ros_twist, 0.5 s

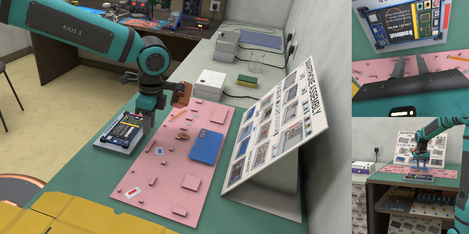R 507 296 47, 0 -1 -100, -8 100 -1, 30. Camera 749 -311 523, -21 81 -55, 95 31 9

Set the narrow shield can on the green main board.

twist: {linear: {x: 0.063, y: 0.082, z: 0.001}, angular: {x: 0.00, y: 0.00, z: 1.52}}
gripper: {position: 0.030}
